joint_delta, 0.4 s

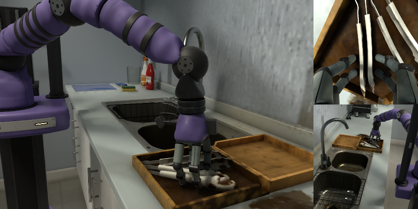R joints -32 63 12 57 -13 55 -85, 596 411 848, 8 6 -99, -63 77 0, 40, tips 18 -28 146, 18 28 147, -18 28 147, -18 -28 147. Torso joints 542. Camera 1023 120 1132, -89 40 -23, 41 91 2

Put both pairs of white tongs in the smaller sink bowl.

R500499500500500500500489t500506500i500495500m500495500r500505500
